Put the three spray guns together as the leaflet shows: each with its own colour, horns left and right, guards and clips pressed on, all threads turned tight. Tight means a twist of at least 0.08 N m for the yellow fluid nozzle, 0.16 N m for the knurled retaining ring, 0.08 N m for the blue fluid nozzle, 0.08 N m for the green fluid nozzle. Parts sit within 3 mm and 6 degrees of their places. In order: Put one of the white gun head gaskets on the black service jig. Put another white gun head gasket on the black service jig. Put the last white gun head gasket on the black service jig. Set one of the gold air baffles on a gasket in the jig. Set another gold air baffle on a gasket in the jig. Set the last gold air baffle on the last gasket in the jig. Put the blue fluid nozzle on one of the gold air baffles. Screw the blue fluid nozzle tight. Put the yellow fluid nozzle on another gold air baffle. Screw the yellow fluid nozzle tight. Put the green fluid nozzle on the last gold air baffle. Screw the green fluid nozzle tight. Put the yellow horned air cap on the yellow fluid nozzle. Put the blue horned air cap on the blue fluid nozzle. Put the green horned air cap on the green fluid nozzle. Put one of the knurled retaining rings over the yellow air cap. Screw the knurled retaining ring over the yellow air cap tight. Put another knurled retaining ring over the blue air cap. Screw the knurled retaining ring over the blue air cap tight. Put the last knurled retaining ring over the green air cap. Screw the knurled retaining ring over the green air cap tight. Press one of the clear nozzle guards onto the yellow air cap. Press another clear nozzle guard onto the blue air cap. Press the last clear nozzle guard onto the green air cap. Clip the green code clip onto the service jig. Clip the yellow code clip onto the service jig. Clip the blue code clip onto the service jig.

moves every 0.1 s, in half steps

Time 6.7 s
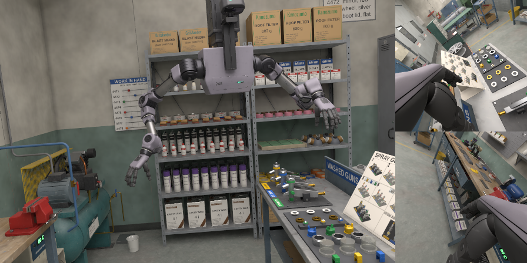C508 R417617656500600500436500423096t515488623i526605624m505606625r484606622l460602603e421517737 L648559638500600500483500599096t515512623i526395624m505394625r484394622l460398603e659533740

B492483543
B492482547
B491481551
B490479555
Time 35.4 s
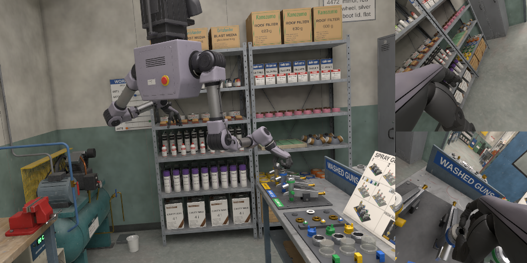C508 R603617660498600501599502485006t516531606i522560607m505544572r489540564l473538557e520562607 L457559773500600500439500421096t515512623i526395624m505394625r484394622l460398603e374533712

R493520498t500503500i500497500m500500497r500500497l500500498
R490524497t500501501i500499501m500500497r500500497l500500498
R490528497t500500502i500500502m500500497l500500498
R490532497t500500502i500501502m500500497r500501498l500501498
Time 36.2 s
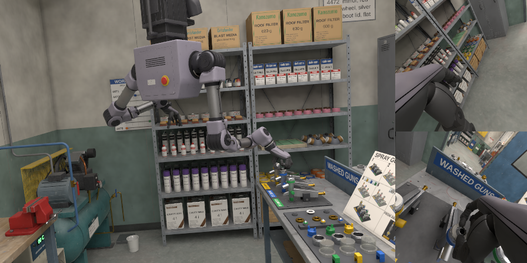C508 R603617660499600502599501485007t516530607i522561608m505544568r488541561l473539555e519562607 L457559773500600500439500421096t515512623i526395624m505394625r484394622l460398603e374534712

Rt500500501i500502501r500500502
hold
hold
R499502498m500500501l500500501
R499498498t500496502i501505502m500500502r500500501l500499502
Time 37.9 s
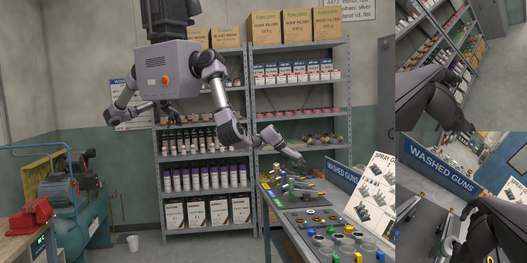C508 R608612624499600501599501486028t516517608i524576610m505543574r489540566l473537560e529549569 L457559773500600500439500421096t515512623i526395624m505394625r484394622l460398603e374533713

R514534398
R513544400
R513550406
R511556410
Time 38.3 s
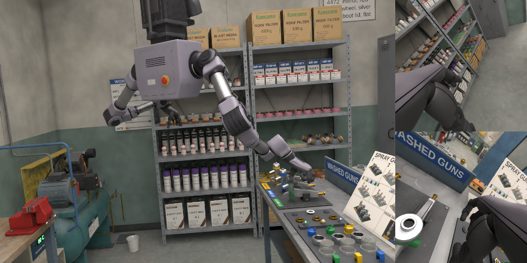C508 R611622603499600501599501486028t516517608i524576610m505543574r489540566l473537560e535537554 L457559773500600500439500421096t515512623i526395624m505394625r484394622l460398603e374533713

R510558419
R510558426500502500500
R509556440
R505550455
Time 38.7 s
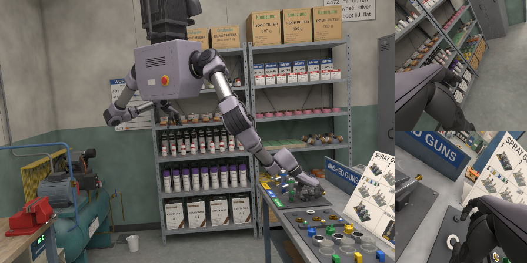C508 R613634588498600502599502485028t516517608i524576610m505543574r489540566l473537560e535536553 L457559773500600500439500421096t515512623i526395624m505394625r484394622l460398603e374533712

R503542475
R501528492
R500516500
hold
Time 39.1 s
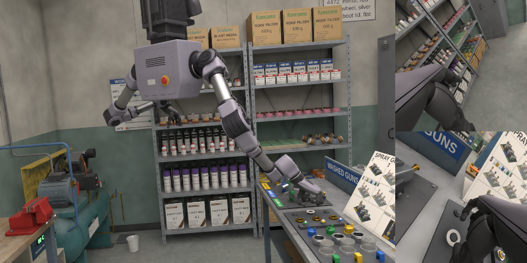C508 R613640585499600501599502485028t516517608i524576610m505543574r489540566l473537560e534540557 L456559773500600500439500421096t515512623i526395624m505394625r484394622l460398603e374533712

hold
hold
R498512501498500501500
R497522500497500502500
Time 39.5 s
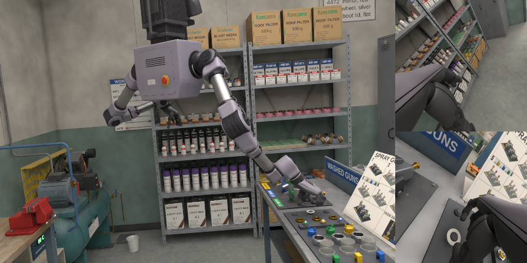C508 R613641585498600501599502485028t516517608i524576610m505543574r489540566l473537560e534541558 L457559773500600500439500421096t515512623i526395624m505394625r484394622l460398603e374533712

R497526500
R499522498
R499518498
R498512501
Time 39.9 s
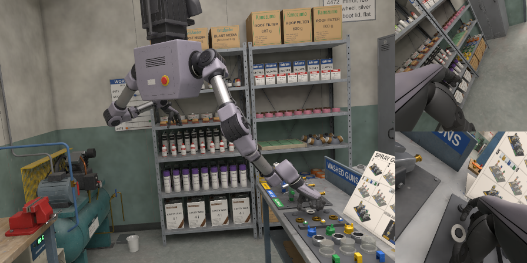C508 R613646585498600500599502485028t516517608i524576610m505543574r489540566l473537560e533544562 L456559773500600500439500421096t515512623i526395624m505394625r484394622l460398603e374533712

R500506500
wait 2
R500500500
Rt500503500i500498500
Rt500507500i500495500
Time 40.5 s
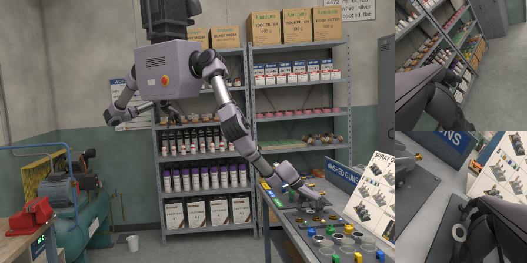C508 R613646585498600500599502485028t516517608i524576610m505543574r489540566l473537560e533545563 L457559773500600500439500421096t515512623i526395624m505394625r484394622l460398603e374533712

Rt500506500
Rt500504500i500495500
Rt500502500i500495500
Ri500495500
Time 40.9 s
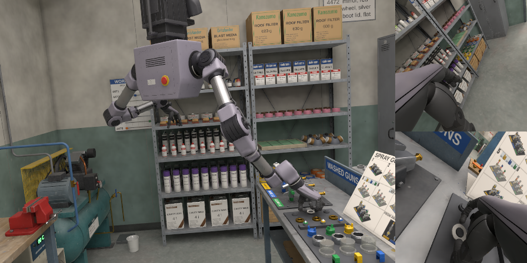C508 R613646585498600500599502485018t516523608i523569610m505543574r489540566l473537560e533545563 L456559773500600500439500421096t515512623i526395624m505394625r484394622l460398603e374533712

Rt500501500i500495500
Rt500499500i500499500
Rt500501499i500498499m500500499r500500499l500500499
Rt500503499i500497498m500500497r500500497l500500498
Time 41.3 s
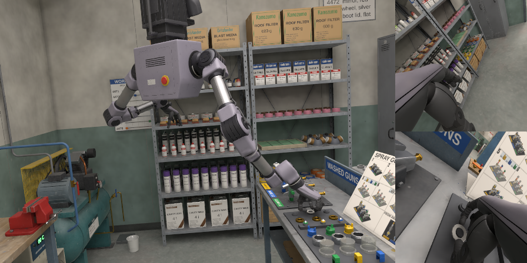C508 R613646585498600500599502485017t515523608i523566609m505544574r489540566l473537559e533545563 L456559773500600500439500421096t515512623i526395624m505394625r484394622l460398603e374533712

Rl500500497
R500496500t501505499i500495499m500500497r500500497
R500490500501500502500t501506499m500500497r500500497l500500498
R502482499t501506498i500494498m500500497l500500498
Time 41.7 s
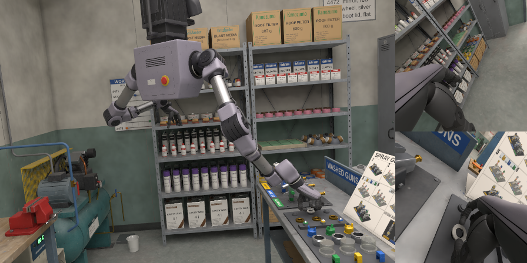C508 R613645585497600500599503485016t515524609i523566610m505544570r489540562l473537556e533544562 L456559773500600500439500421096t515512623i526395624m505394625r484394622l460398603e374533712

R500474503t501508497i499492497m500500497r500500497l500500498
R495460517
R493446533m500500497r500501497l500501498
R491436550
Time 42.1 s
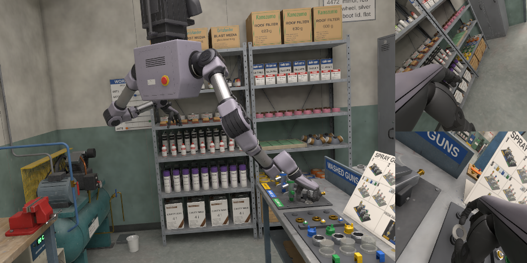C508 R612635590497600501599503484016t515524608i523566610m505544566r488541558l473538554e534539556 L457559773500600500439500421096t515512623i526395624m505394625r484394622l460398603e374533712

R487432561t502507498m500500497r500501498l500501498
R486428570
R482428575
R483432579m500501498r500501499l500501499
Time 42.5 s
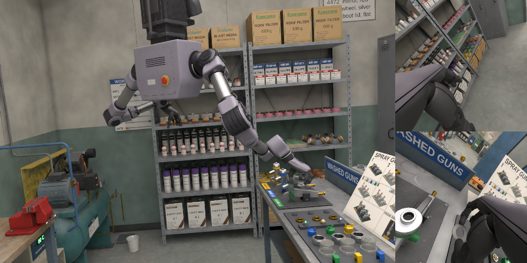C508 R608619606497600501599503484016t515524609i523566610m505544564r488541557l473539552e534537553 L457559773500600500439500421096t515512623i526395624m505394625r484394622l460398603e374533712

R483440579
R484452576
R485466568
R487484558
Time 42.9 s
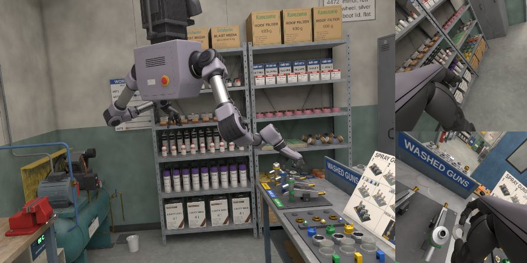C508 R605609621497600501599503485016t515524609i523566610m505545563r488542556l472539552e530544561 L456559773500600500439500421096t515512623i526395624m505394625r484394622l460398603e374534712

R490500546
R494516525
R498524507
R500516500
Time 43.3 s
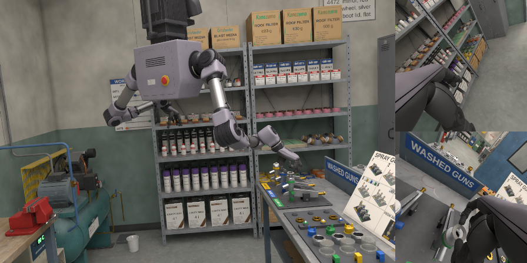C508 R603613626497600500599503485016t515524609i523566610m505545563r488542556l472539552e526550569 L457559773500600500439500421096t515512623i526395624m505394625r484394622l460398603e374533712

R500506500
hold
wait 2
R500504500
R501508502
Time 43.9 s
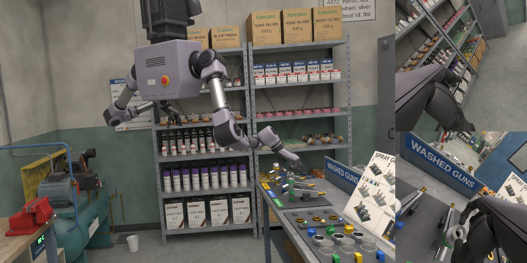C508 R603613626497600501599503485016t515524609i523566610m505545563r488542556l472539552e526550569 L457559773500600500439500421096t515512623i526395624m505394625r484394622l460398603e374533712

R501508502
R500508500499502498500
R500510500
R498510501
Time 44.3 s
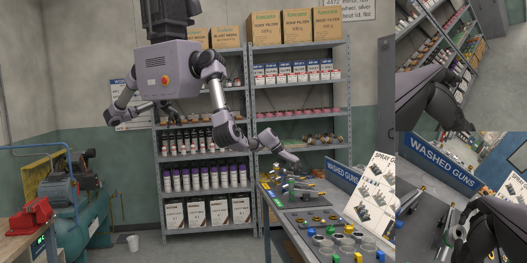C508 R604615626498600500599502484016t515524609i523566610m505545563r488542556l472539552e525551571 L456559773500600500439500421096t515512623i526395624m505394625r484394622l460398603e374533712

hold
R500500500
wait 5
R500498500t501505498i499495498
R499496498t500501500i500499500
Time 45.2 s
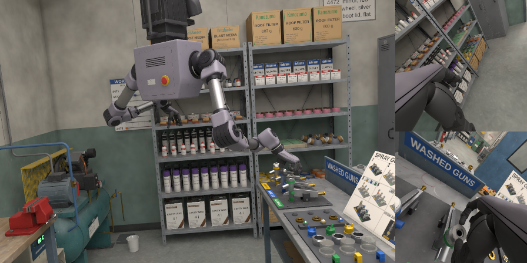C508 R604615626498600500599502484017t515524609i523566610m505545563r488542556l472539552e525551571 L456559773500600500439500421096t515512623i526395624m505394625r484394622l460398603e374533712

R498492497t500499500i500501500
R498490497
R499492498t500498500i500503500m500500501r500500501l500500501
Ri500503500m500499505r500499505l500499504
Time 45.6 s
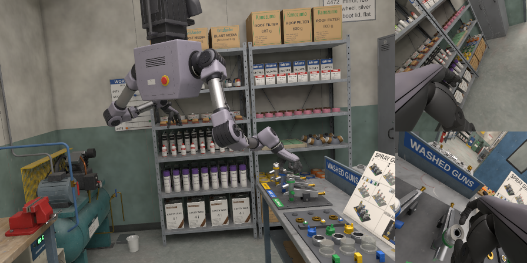C508 R603614626498600500599502484018t515523609i523567610m505545563r488542556l472539552e525550570 L456559773500600500439500421096t515512623i526395624m505394625r484394622l460398603e374533712

Rt500500499m500498507l500498505
Rm500498508r500499505l500498505
Rt501502500i500497500m500500507r500499506l500499505
R499502498501498502500t500505500i499495499l500500503
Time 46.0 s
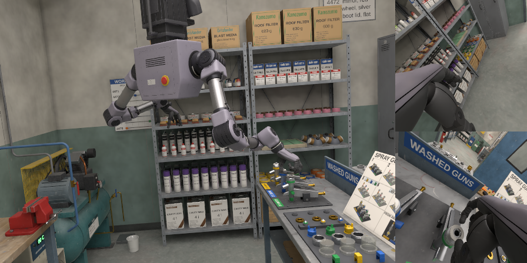C508 R603614626498600500599502484017t515523608i523569610m505542572r489541563l473537558e525550570 L456559773500600500439500421096t515512623i526395624m505394625r484394622l460398603e374533712

R499504498
R500504500
R500506500i500499500
R500508500t500501500
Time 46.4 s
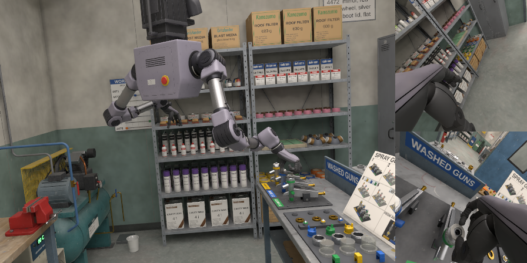C508 R603615626497600501599503485011t515528608i522565609m505543574r489540566l473538559e525550569 L456559773500600500439500421096t515512623i526395624m505394625r484394622l460398603e374533712

R500510500t500498500i500498500
R498510501t501501499i500496499m500500498r500500498l500500498
R496514501t501505499i500494498m500500497r500500497
R493518501t501505499m500500497l500500497
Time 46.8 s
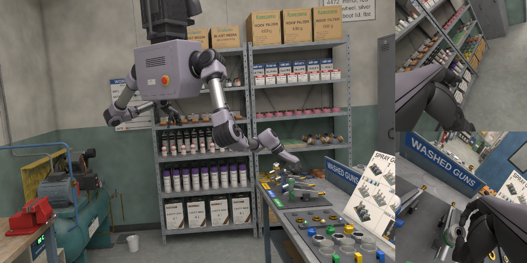C508 R603616626497600501599503485008t516529607i522561608m505543572r489540564l473538558e525551570 L457559773500600500439500421096t515512623i526395624m505394625r484394622l460398603e374533712

R494518499t501504499m500500497r500500497
R494520499t500501501i500497501m500500497r500500497l500500498
R492522499t500499502i500499502m500500497l500500498
R492524499t500498502m500500497r500500497l500500498
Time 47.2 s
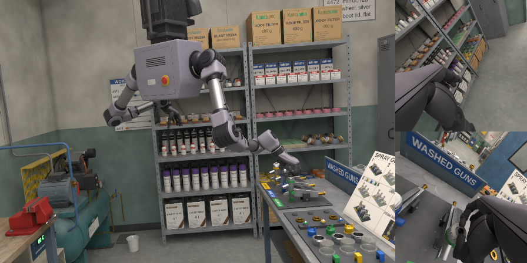C508 R603618626498600501599502485005t516531606i522559607m505543568r489540561l473538555e524551571 L457559773500600500439500421096t515512623i526395624m505394625r484394622l460398603e374533712

R489526499i500500502r500501498l500501499
R489530499t500498502i500501502m500501500r500501500
R486534498500500503500i500502503m500500502r500500502l500501501
R494502502500500500500t500498503m500500503r500500503l500500502
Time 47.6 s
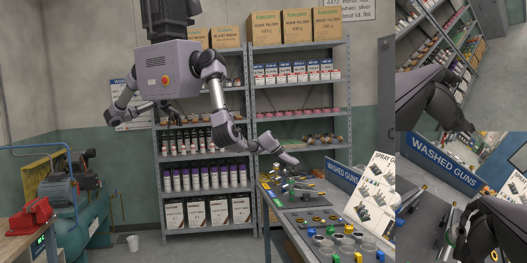C508 R604618626499600501599501485006t516531605i522559605m505544568r488541560l473538555e523551571 L457559773500600500439500421096t515512623i526395624m505394625r484394622l460398603e374533712

Rm500500503
R498506501r500500502
Rm500500502l500500501
hold
Rr500500501
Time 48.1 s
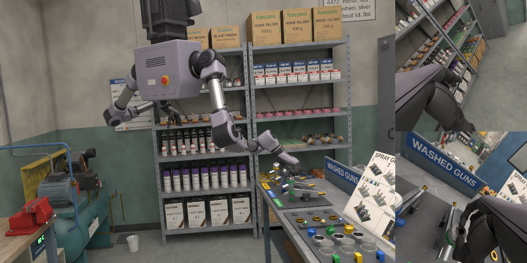C508 R603617626499600501599501485008t516529607i522560608m505544571r489541563l473538557e524551571 L457559773500600500439500421096t515512623i526395624m505394625r484394622l460398603e374533712

Rt500499501
R497504500t500497501i500504501m500500501l500499501
R497500500t500492502i501510502m500500502r500499502l500499502
R497492500t500491502i501515502m500500502
R500484500t500490502i501513501m500500502r500500502l500500502
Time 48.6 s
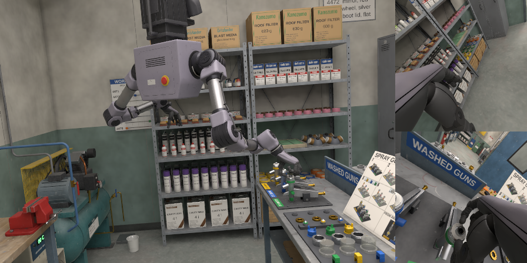C508 R603616626499600501599502485021t516521609i523572610m505544573r489540565l473537559e524551570 L456559773500600500439500421096t515512623i526395624m505394625r484394622l460398603e374533712

R501474502t500494500r500500501
R500468497t500497499
R502478483500502500500
R507490464500504500500
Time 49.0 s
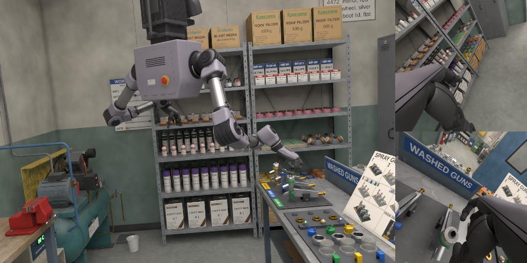C508 R603611624499600501599501484028t516517608i524576610m505544574r489540566l473538560e526548567 L456559773500600500439500421096t515512623i526395624m505394625r484394622l460398603e374533713

R510504444500504500500
R512514432500506500500
R514526418500508500500
R515534409500508500500
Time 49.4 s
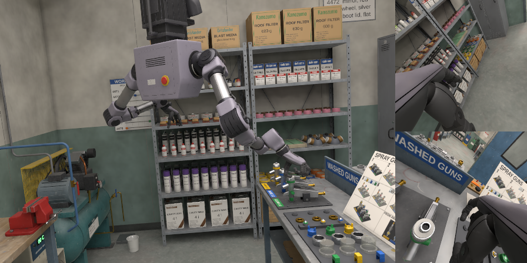C508 R606615608499600501598502479028t516517608i524576610m505544574r489540566l473538560e532539555 L457559773500600500439500421096t515512623i526395624m505394625r484394622l460398603e374533713

R517540405500508500500
R517544402500508500500
R516548404500508500500
R515550406500508500500
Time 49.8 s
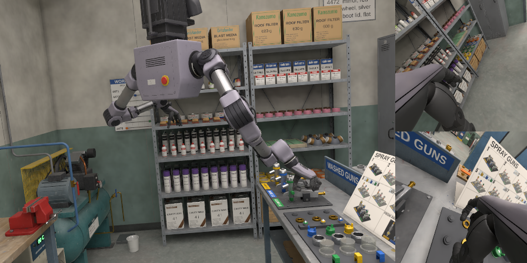C508 R610625586498600502596502473028t516517608i524576610m505544574r489540566l473538560e536530548 L457559773500600500439500421096t515512623i526395624m505394625r484394622l460398603e374533713

R516550416500508500500
R512548425500508500500
R507546438
R507542451499504498500
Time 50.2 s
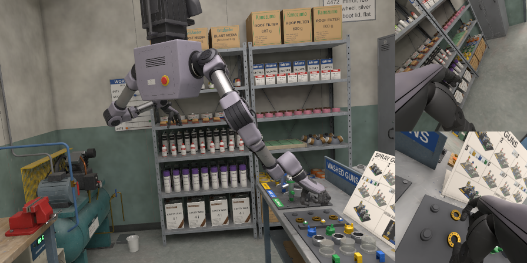C508 R613636571498600502595502469028t516517608i524576610m505544574r489540566l473538560e536532549 L456559773500600500439500421096t515512623i526395624m505394625r484394622l460398603e374533712

R506534472
R502528493
R500518500
hold
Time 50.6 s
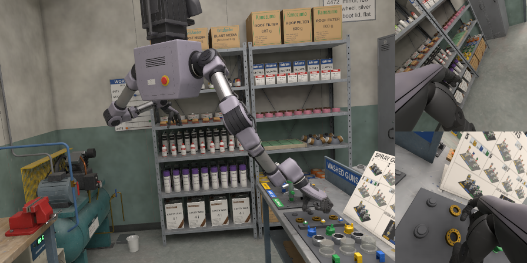C508 R613641569499600502595502468028t516517608i524576610m505544574r489540566l473538560e535536553 L456559773500600500439500421096t515512623i526395624m505394625r484394622l460398603e374533712

hold
hold
R498512501500502503500
R497526500
